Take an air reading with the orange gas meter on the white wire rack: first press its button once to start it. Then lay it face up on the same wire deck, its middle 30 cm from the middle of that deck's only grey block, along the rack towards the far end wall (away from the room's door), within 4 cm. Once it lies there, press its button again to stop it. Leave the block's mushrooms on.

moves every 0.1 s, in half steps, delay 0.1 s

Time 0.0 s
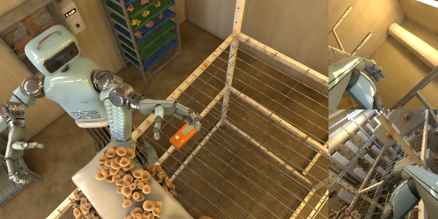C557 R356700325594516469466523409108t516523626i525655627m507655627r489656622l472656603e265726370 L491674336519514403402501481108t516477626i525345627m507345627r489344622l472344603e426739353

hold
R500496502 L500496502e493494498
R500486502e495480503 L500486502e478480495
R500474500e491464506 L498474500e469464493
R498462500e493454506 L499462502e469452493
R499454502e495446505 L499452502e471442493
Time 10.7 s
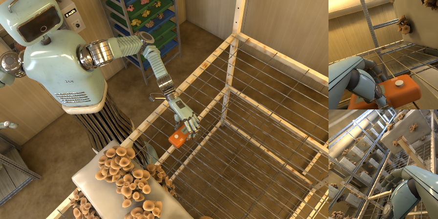C557 R356661325594515469466523409108t516523626i525655627m507655627r489656622l472656603e262682373 L491760378480591464431514571064t516448629i525368628m506368627r489368622l472368606e446722492

L504456493
L507458486
L510466481
L507480486
hold
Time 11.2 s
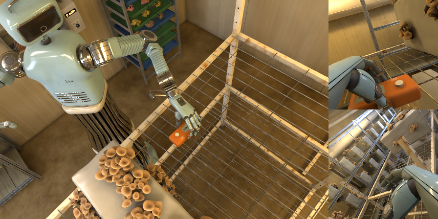C557 R356661325594515469466523409108t516523626i525655627m507655627r489656622l472656603e262682373 L493751376480591464431513571064t516448629i525368628m506368627r489368622l472368606e452719491

hold
hold
hold
L510494481
L522490462500502500500
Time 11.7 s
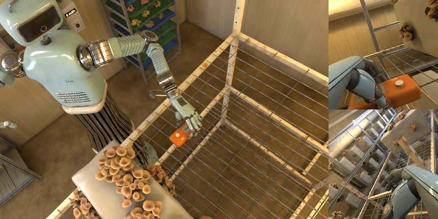C557 R356661325594515469466523409108t516523626i525655627m507655627r489656622l472656603e262682373 L493750375480591464431514571064t516448629i525368628m506368627r489368622l472368606e452719490

L531488443500504500500
L537488431500504498500
L541486422500504498500e563496429
L543488415500506500500
L547490412500506500500
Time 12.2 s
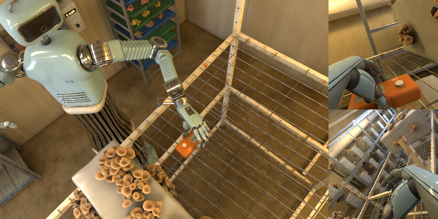C557 R356661325594516469466523409108t516523626i525655627m507655627r489656622l472656603e262682373 L501748359479591464434514574064t516448629i525368628m506368627r489368622l472368606e466720476

L547494412500506498500
L546498410500508498500
L547504412500510498500
L545512415500510498500
L541524424500508498500
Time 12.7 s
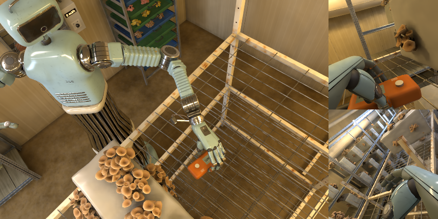C557 R356661325594516469466523409108t516523626i525655627m507655627r489656622l472656603e262682373 L514747335476591467440513579064t516448629i525368628m506368627r489368622l472368606e480714452

L530536445498504499500
L517544469
L507542488
L501532498
L499522502t500481499m500510500r500505501l501503501
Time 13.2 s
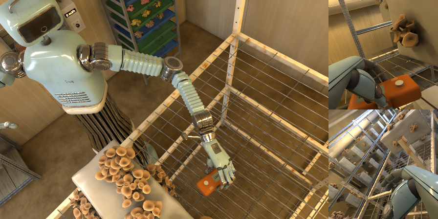C557 R356661325594516469466523409108t516523626i525655627m507655627r489656622l472656603e262682373 L521757321475591467444514582064t516448629i525368628m506368627r489368622l472368606e482716436

L499514502
hold
hold
L498500500
hold
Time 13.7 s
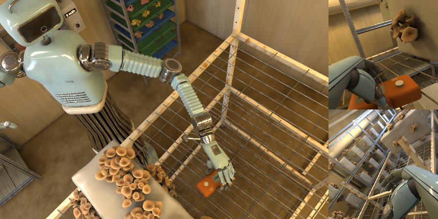C557 R356661325594516469467523409108t516523626i525655627m507655627r489656622l472656603e262682373 L521760322475591467443514581062t517447629i525368628m506369628r489369623l472368607e481718436

hold
hold
L500500500t500491499i499510500m500505500r500502500l501501500
Lt500501500i500500501m500501500r500500501l499500500
Lt500502498i500498500m500498500r500498500l500498500
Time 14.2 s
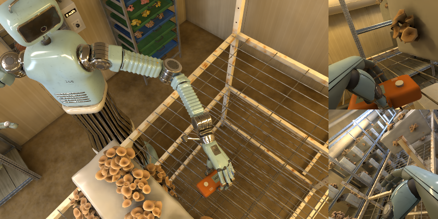C557 R356661325594516469466523409108t516523626i525655627m507655627r489656622l472656603e262682373 L521760322475591467443514581063t517448629i525368628m506369628r489369623l473368607e481718436

Lt500502498i500496500m500496500r500496500
Lt500509498i500490500m500490500r500491499l501489500
Lt500523496i500479499m500478499r500481499l499475494
Lt500522497i500483499r500486499l499478493
Lt500509498i500493499m500493499l501496500
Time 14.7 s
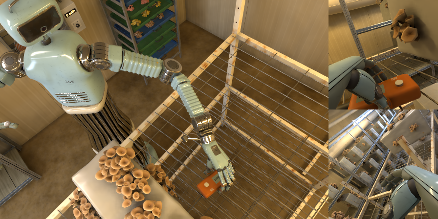C557 R356661325594516469466523409108t516523626i525655627m507655627r489656622l472656603e262682373 L521760322475591467443514581089t517460627i525354628m506355628r489357623l472352606e481718436

L500492500t500498500i500504500m500505500r500502500l501507504
L500480500i500508500m500509500r500506500l501509504
L498462500t500497499i500508500m500508500
L500444500501498498500l500502500
L499438494500492492500l500501500
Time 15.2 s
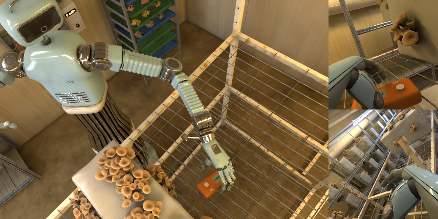C557 R356661325594516469466523409108t516523626i525655627m507655627r489656622l472656603e262682373 L521756321475591467443514581095t517466627i525354627m506354627r489355622l473352606e482716436

L499438486498484484500
L499450478497478478500t500498499
L501466469494474477500t500498499
L500488467494474477500t499500499
L498504467496474476500
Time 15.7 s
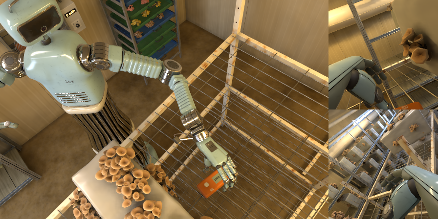C557 R356661325594516469466523409108t516523626i525655627m507655627r489656622l472656603e262682373 L522742317495593463434525571093t517465627i524356627m506356627r489355622l473353606e480720433

L497522472498480482500
L496540476498490490500
L497544486499496496500
L499534496
L500520500
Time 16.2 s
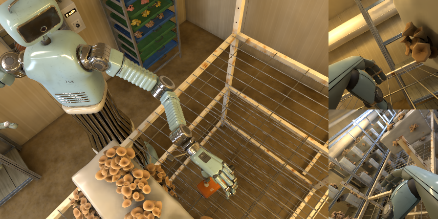C557 R356661325594516469466523409108t516523626i525655627m507655627r489656622l472656603e262682373 L523748310512591461428536559093t516466627i524356627m506356627r489355622l473353606e470733423

L498510500
hold
hold
L499488502t500503501i500495500m500494500r500494500l500496500
L498466507500500498500t500515498i500489500m500488500r500489500l500493499
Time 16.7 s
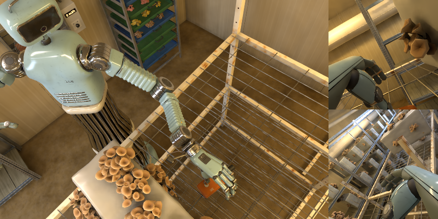C557 R356661325594515469467523409108t516523626i525655627m507655627r489656622l472656603e262682373 L523750310512591461428535559093t516465627i524356627m506356627r489355622l473352606e470733423

L494444518502500493500t500518497m500490500r500490500l500494498
L488430534503498489500t500511498l500499500
L478432555506498484500t500502500l500498499e520480547
L474440570509496479500e517482560
L473456575509496479500
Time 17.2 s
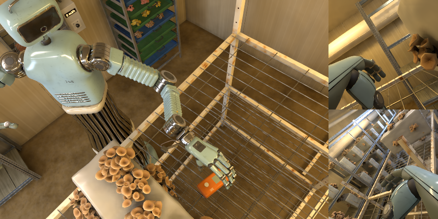C557 R356661325594515470467523409108t516523626i525655627m507655627r489656622l472656603e262682373 L520734319522591464431540560108t516478626i525345627m506345627r489344622l472345604e473730429

L476470572508498484500t500501500
L479484559505498488500
L486492543504498493500
L494498524
hold
